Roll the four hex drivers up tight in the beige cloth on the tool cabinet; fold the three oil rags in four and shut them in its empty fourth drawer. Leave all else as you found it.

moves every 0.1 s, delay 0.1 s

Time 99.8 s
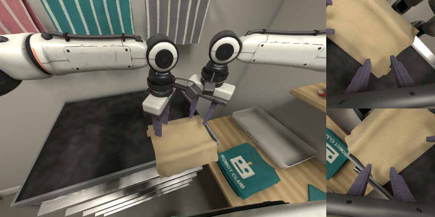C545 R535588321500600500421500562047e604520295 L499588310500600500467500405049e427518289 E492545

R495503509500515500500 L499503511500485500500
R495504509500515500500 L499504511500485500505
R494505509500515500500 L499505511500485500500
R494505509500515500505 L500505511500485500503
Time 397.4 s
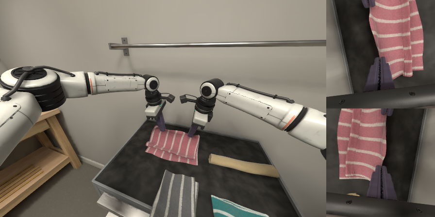C528 R534592355490596525532479592002e586535278 L500592365521597515468522408002e427518309 E515528

R502479502507500497500 L503479503508500497500
R502479503507500496500 L503479503507500497500
R503480503507500496500e503485496 L503480503507500498500
R504480504506500497500 L504481505507500498500
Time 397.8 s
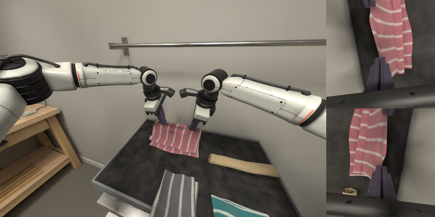C528 R535583356495593536531468589002e588530276 L501582366524593526469533411002e423514306 E515528

R504480505506500497500 L504481507506500498500
R505481508506501497500 L505480509506500497500e500491496
R506481510506501497500 L506481511506500497500
R507481511506500497500 L507481511506500498500
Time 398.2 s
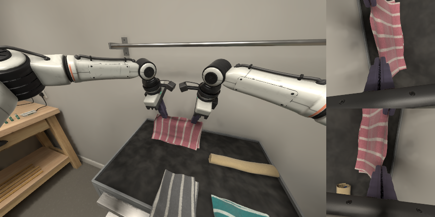C528 R537574359499590544530458586002e589525275 L503574370528590535470542414002e422510304 E515528

R507482512506500496500 L507483512506500498500
R505487509504501497500 L505487510505500498500
R503492506503501498500 L503492506504500499500
R501496503 L502496503
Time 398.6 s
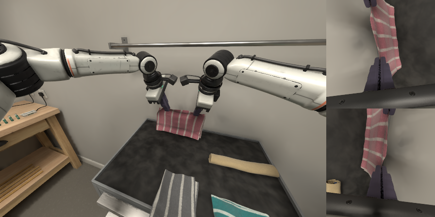C528 R539567363503586550529451582002e587523275 L506567374530586541472550418002e423509304 E515528

hold
R500500500 L500500500
hold
hold
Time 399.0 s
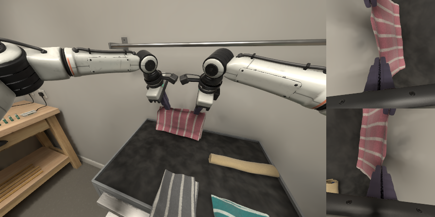C528 R540566364504586551528450582002e587523275 L506567375530585542472550418002e423509304 E515528

hold
hold
hold
hold
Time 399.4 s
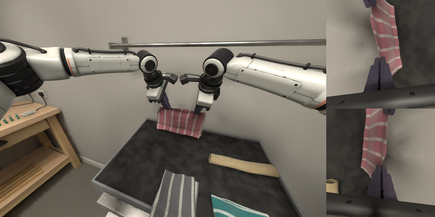C528 R540566364504586551528450582002e587523275 L506567375530585542472550418002e423509304 E515528

hold
hold
hold
hold
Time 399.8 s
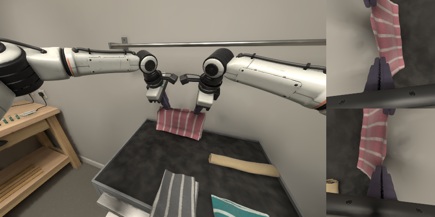C528 R540566364504586551528450582002e587523275 L506567375530585542472550418002e423509304 E515528

hold
hold
hold
hold
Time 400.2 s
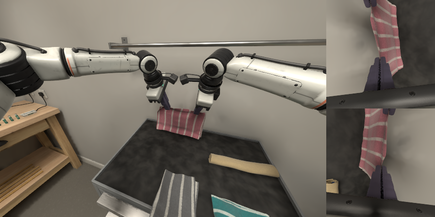C528 R540566364504586551528450582002e587523275 L506567375530585542472550418002e423509304 E515528

hold
hold
hold
hold
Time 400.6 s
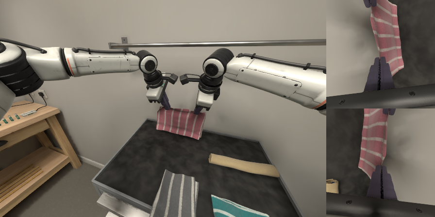C528 R540566364504586551528450582002e587523275 L506567375530585542472550418002e423509304 E515528

hold
hold
hold
hold
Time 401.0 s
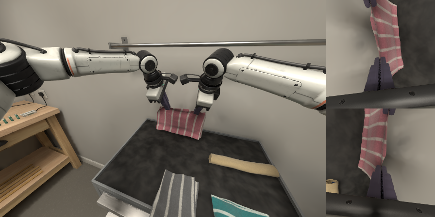C528 R540566364504586551528450582002e587523275 L506567375530585542472550418002e423509304 E515528

hold
hold
hold
hold
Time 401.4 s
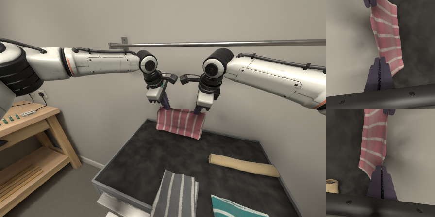C528 R540566364504586551528450582002e587523275 L506567375530585542472550418002e423509304 E515528

R500501498 L500501498
R500503495 L500503495
R500506491 L501506491
R500509488501500500500 L501508488
R500510486502500500500 L500509486501500500500
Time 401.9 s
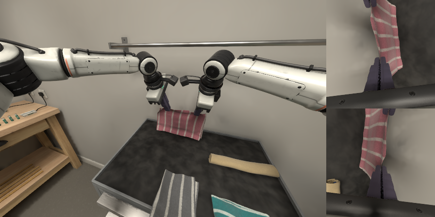C528 R540568361504586551528450582002e591524274 L506569372530585543472551419002e422509303 E515528

R499510486 L499510486502500500500e492495495
R498509486502500499500 L498510486502499500500
R498509487502500498500 L498509486503499499500
R498510487502500498500 L498509486503500499500
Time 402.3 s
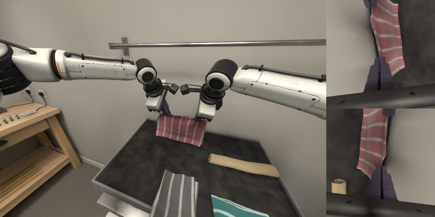C528 R539572355504584554528447580002e594525272 L506572366530584545472553420002e419507302 E515528

R497510487503500498500e506499496 L498509487503500500500
R498510487503501498500 L497510488503500500500
R498510487503501499500 L497510487504500499500
R497510488503500499500 L497510488504499499500
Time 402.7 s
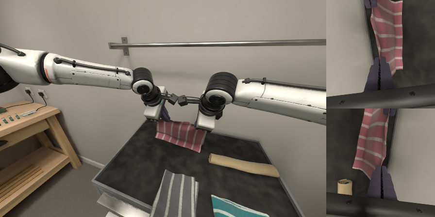C528 R538577349508581558527442577002e598525270 L505577360531581550473558423002e415507300 E515528

R497511488503500498500 L497511488504499499500
R497511488503500498500 L497511489504500499500
R496511489504500498500 L497511489504500499500e497500499
R496511489504501498500 L497511489503500499500e498500499
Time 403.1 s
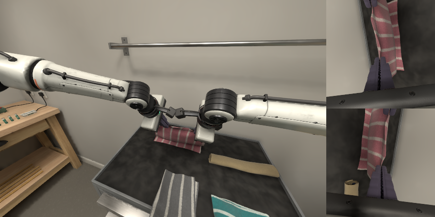C528 R537581344509578562526438574002e599527270 L504581355531578555475562426002e413507299 E515528

R497511489504501498500 L496511489503500499500
R496512489503500498500 L496512489504499499500
R496512489503500498500 L496512489504499500500
R497512489504500499500 L496512489504500500500
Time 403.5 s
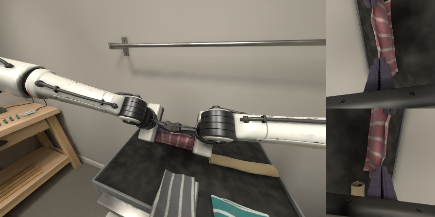C528 R535587339512574567524433570002e598529271 L502587350532573560476567430002e411509300 E515528

R497512489504500499500 L496512490504500499500
R496511489504500498500 L497512490504500498500
R496512490503500498500 L496512490504500498500
R496512490503500499500 L496512490504500499500
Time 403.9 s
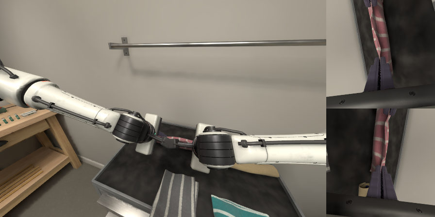C528 R534592334514569571523428565002e597532272 L500592345534569564477572434002e410514301 E515528

R496512489504500499500 L497512489503500499500e497516506
R496512489504500499500 L496512489503500499500e494522506
R496511490504500498500 L496511490504500499500
R496511489503500498500 L496511489504500498500
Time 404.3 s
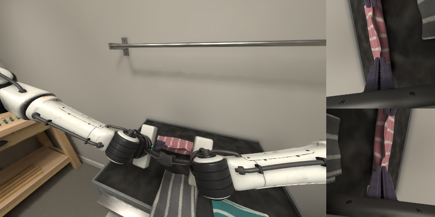C528 R532597329515564575522424561002e594536274 L499597340535565568479576438002e408522304 E515528

R497511489503500499500 L496511488503500498500
R496511489503500499500e492507505 L496511488503500499500
R495511488503500499500e489506505 L496511489503500500500e500519505
R496511488503500499500 L496511489503500499500e497524504
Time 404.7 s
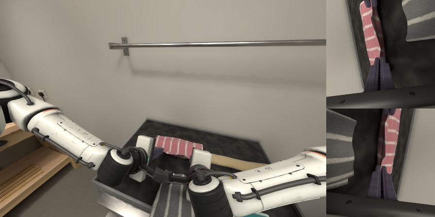C528 R530602324516560578520421557002e591539277 L497602335536561571480579442002e408529306 E515528

R496510489502500499500 L496510489503500499500e497522503
R497508491501500499500 L497508491e500513502
R498505494501500499500 L498505495501500500500e501507501
Le501501501
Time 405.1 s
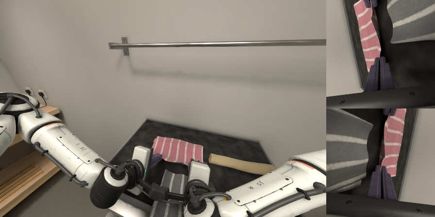C528 R529606320516558580519419555002e587542278 L496606331536558573481581445002e408535306 E515528

L500501499
hold
hold
hold
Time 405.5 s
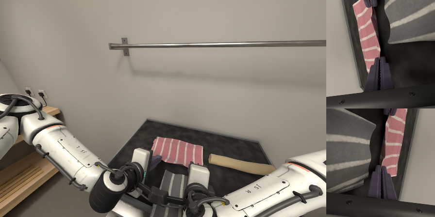C528 R529607319517558580519418555002e587543278 L495607331536558573481581445002e408536307 E515528

R500497500499500501500 L500497500499500500500
R500494500498500501500 L500494500498500500500
R500490501497501501500 L500489501496500501500
R500485501495501502500 L499485501494500502500
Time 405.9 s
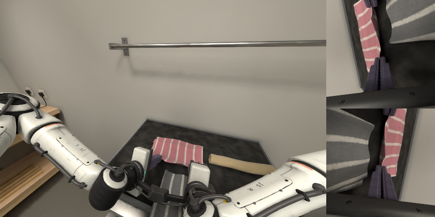C528 R528605319516560579519420557002e588541278 L495605331536559572481580443002e406533306 E515528

R500483501494500502500 L499483501493500503500
R499483501494500503500 L499483501494500503500
R499483501494500503500 L500483501494500502500
R499483501493500502500 L500483501494500502500
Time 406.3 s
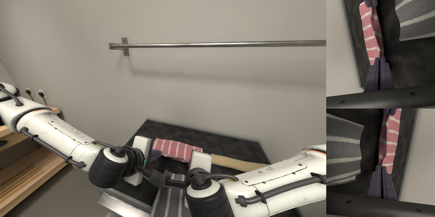C528 R528598320514567573523426563002e592536275 L495598331534568566478573436002e403524302 E515528

R500483500494500502500 L499483500493500503500
R499483500494500502500 L499483500493500502500
R499483500494500502500 L499483500493500502500e497483490
R499483500493500503500 L499483500493500502500
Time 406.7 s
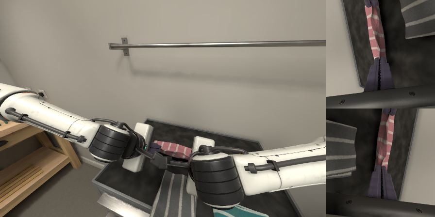C528 R528590320512574566525434570002e595531273 L495590331532575558475566429002e402517298 E515528

R500482500493500503500 L499482500494500503500
R499482500493500502500e503488496 L499482500494500503500
R499483500494500502500e499488497 L499483500493500503500
R499483500494500502500 L499483500493500502500
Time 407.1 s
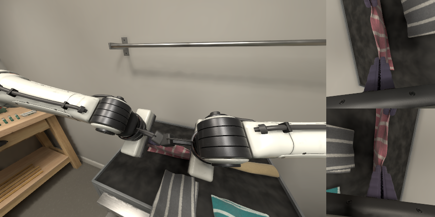C528 R527582320509581558527442577002e596526272 L494582331529582550473557423002e401511295 E515528

R499483499493500503500 L498483499493500502500
R499483498492500503500 L498483498493500503500
R498483497492500502500 L498483498492499503500
R498483497492500502500 L499482497492499503500
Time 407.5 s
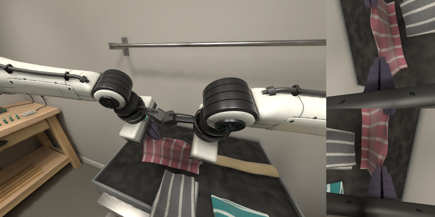C528 R527574319505587548529453583002e596524271 L494574331525588541471547417002e402508294 E515528

R498483497493500503500 L498483497492500503500
R499483497493501503500 L498484497492500503500
R499487497494501502500 L499487497494500502500
R499493498496500501500 L500492498497500501500e503494498
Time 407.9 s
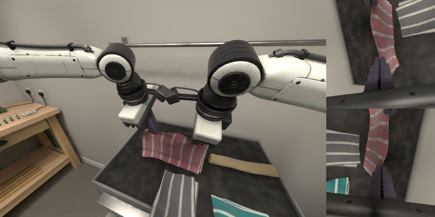C528 R526567318502592539531462587002e595522271 L493567329522593531470537412002e404506294 E515528

R499497500 L500497499
L500499500
R500500500
hold
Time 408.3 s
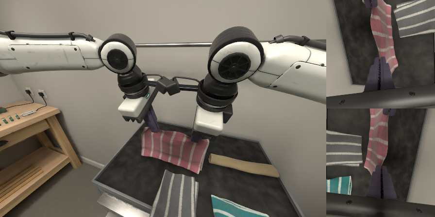C528 R526565318502593536532466588002e594521271 L493565329521594529469534411002e405505294 E515528

hold
hold
hold
hold
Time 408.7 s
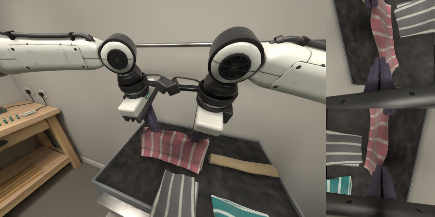C528 R526565318502593536532465588002e594521271 L493565329521593529469534411002e405505294 E515528

hold
hold
hold
hold
R500502501 L500503501499500500500
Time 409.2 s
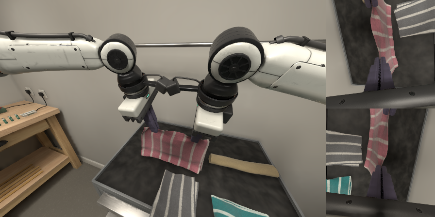C528 R526565318502593536532465588002e594521271 L493565329521593529469534411002e405505294 E515528

R501505502499500500500 L500506502
R501510504 L501510503499500500500
R502514505498500501500 L502513505499500501500
R503515507498499501500 L503514507498500501500
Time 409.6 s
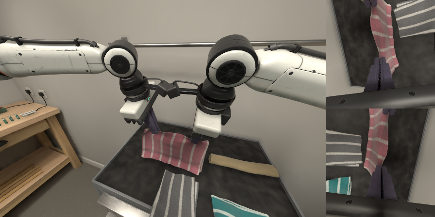C528 R526569319501594535531467589002e595522271 L493569330521594527469533411002e406506295 E515528

R504513509498500501500 L504513509497500501500
R504512510497500501500 L504512510497500501500
R504511511497500501500 L504512511497500501500
R504511511497500501500 L504511511497500501500
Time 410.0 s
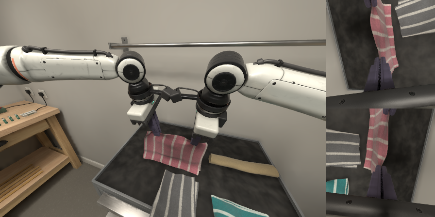C528 R528574323500595531532471590002e595526272 L495574334519595523469528409002e409508298 E515528

R504511511497500502500 L505511511497500501500
R505511511497500502500 L505511511497500501500
R505512511498500501500 L504511511497501500500e508503505
R504512511498500501500 L504512510497500500500e508504505
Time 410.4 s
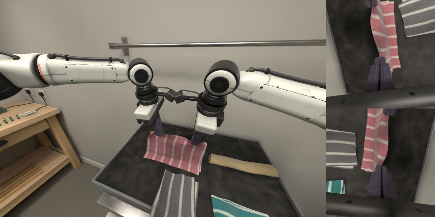C528 R530580328497597526532476592002e595531273 L497580339518597517468522408002e414511302 E515528

R503511510497500502500 L504511510498500500500
R504512510497500502500 L504512510497500501500
R504512511498500502500 L504512511497500501500
R504512511498500501500 L504512510497500501500
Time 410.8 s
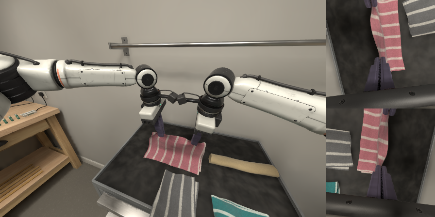C528 R532585333495597522533481593002e594534274 L499585344517598513468518407002e419514305 E515528

R504511510497500501500e497503502 L503511510497500500500
R504511510497500502500 L503512510497500500500
R504511510497500502500 L504512510497500501500
R504512510497500502500 L504512510497500501500
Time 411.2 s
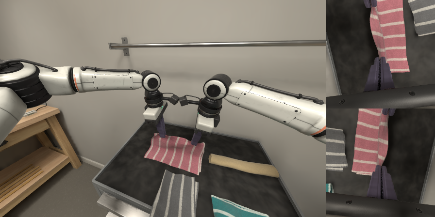C528 R534591338492598517533487593002e593537275 L500591349516598508468513406002e423518308 E515528

R503512511497500502500 L504511510497500501500
R503512511497500501500 L504511511497500500500
R504512510497500501500 L504512511497500500500
R504512510497500502500 L503512510496500501500
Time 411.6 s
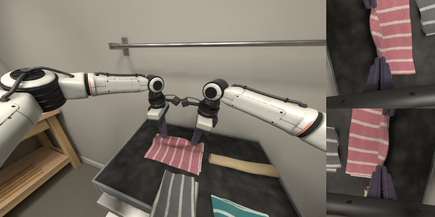C528 R535596342490599512533492594002e590540277 L502596353516599503467508406002e429523311 E515528

R504511510498500502500 L504511510496500501500
R504511510497500502500 L504512510497500501500
R503512510497500502500 L503512510497500501500
R503512511497500502500 L504511510497500500500
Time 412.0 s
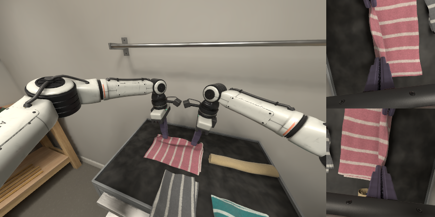C528 R537601347487599507533498594002e586543279 L503601358514599497467502406002e436527313 E515528

R504512511497500501500 L504512510496500500500
R504511510497500501500 L503512511496500501500
R503511510497500502500 L503511510497500501500
R503508507498500502500 L503508507498500500500
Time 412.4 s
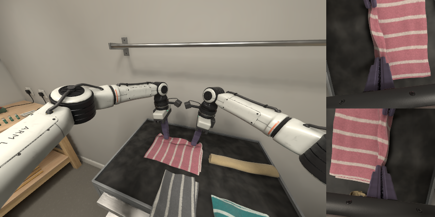C528 R538606351484599502533504594002e579545281 L505606362513599491467496406002e444533314 E515528

R502505504499500501500 L502505504498500500500
L501502502
hold
hold
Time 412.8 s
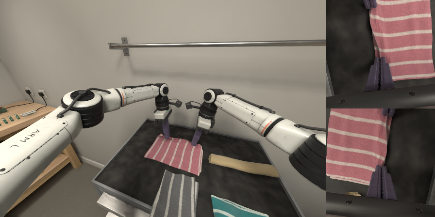C528 R539608352483599501533505594002e577546282 L506607363513599489467494406002e447535314 E515528

R500500501499500500510 L500500501500500500510
R500501503499500500518 L501501503500500500519
R501501506 L502502505
R502501507501500500532 L502501506500500500526
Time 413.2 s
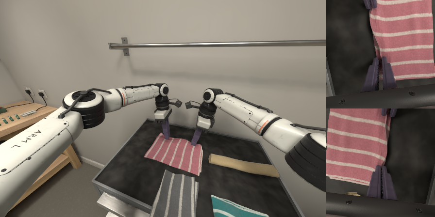C528 R539608354483599500533506594013e574545282 L506608364513599489467494406021e449536314 E515528

R502500508 L503500508501500499500
R504500509502500500504 L503500509502500498503
R504498510505500499500 L503499510504500497500
R504496510507500498500 L503497511506500497500e492493500
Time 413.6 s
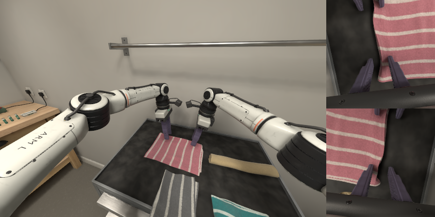C528 R540608357483599504533502594038e572545283 L507608368516598492467498406037e451537314 E515528

R503496508506500498500 L503495508506500498500
R502496505504500499500 L503495505504500499500
R500493501502502500500 L502492503502502500500
R498489496501505500500 L502488500502505501500
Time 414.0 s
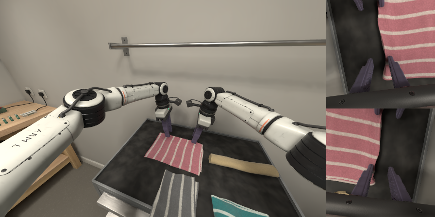C528 R541606360485598510533495594038e575545282 L508606371518598498467504406037e449534314 E515528

R496483491502509500500e519489494 L503483497503510502500
R493480486502513501500 L504481496503514503500
R492486483500515501500 L505487495502516503500
R491494483499516501500 L505495495501517503500
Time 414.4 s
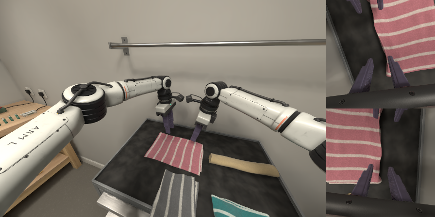C528 R538598354487598515550493586038e584540279 L510598369514599499448506415037e452530313 E515528

R489498483499517501500 L503499496501517502500
R489499483499518501500 L503499496501517502500
R489498483499518501500 L503499496501517502500
R489499483499517501500 L503500495500517502503
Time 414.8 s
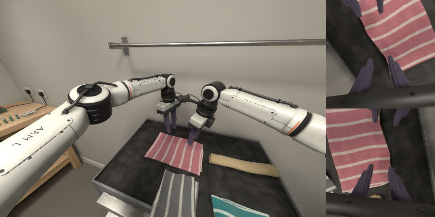C528 R534597347490598518571495570038e588540278 L511597367510599497428505431037e456531312 E515528

R488499484499517501500 L504500495501516502500e509497499
R487499485499517500503 L503500496501516502500
R487500486499517500500 L503499495501517501500
R487501488499517501500 L504500495501517501500
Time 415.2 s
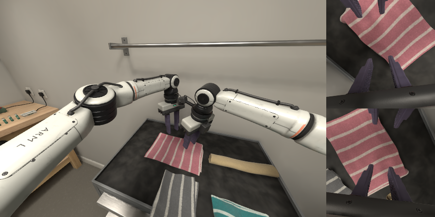C528 R528597340495598519587495549038e588539278 L513598365506600496412504452040e459531312 E515528

R488501490499517501500 L504500496501517501500
R488501491499517501500 L504501495501517501500
R488502491499518501500 L504503494501517501500
R487503492499518501500e489497504 L505503494501516501500
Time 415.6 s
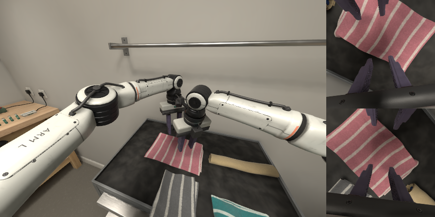C528 R523598336498598519597497524041e585539279 L515598363504600496403503477040e460531311 E515528

R487504493499517501500e490497503 L505503495501516501500
R486504493500517501500 L505504495501517501500
R486505494500517501500 L505505494501517501500e501498499
R485506495499517501500 L505505494501517501500e501497499
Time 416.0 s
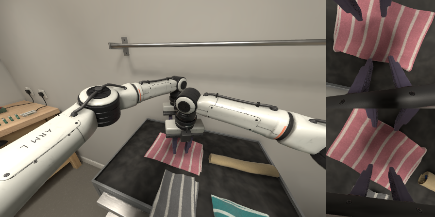C528 R517599333502598518600498498041e579538281 L517600361501600497400501502040e461531311 E515528

R486507496499517501500 L506505494502517500500
R486507497500516501500 L505506494501516500500
R489505498500512501500 L503505496501512501500
R493503499500508501500 L503503497501507501500
